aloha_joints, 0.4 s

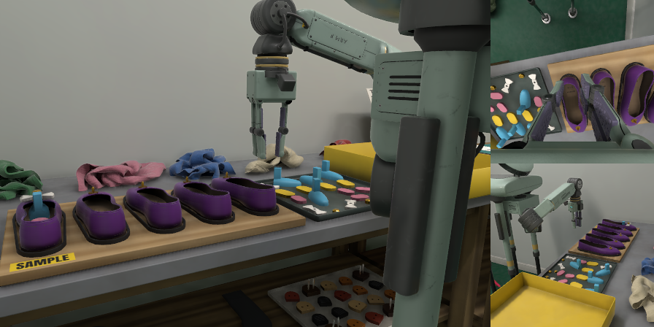R joints 56 109 -52 126 -51 106 -88, 511 69 1002, 0 0 -100, 18 98 0, 30. Torso joints 572. Base. Camera -140 474 1131, 86 -46 -21, -47 -88 1
[0.983, 1.894, -0.915, 2.195, -0.897, 1.855, -1.538, 0.25, 0.572, 0.000, 0.000, 0.000]

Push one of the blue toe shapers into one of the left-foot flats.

[1.223, 1.875, -1.028, 2.147, -1.005, 1.826, -1.816, 0.25, 0.572, 0.000, 0.000, 0.000]
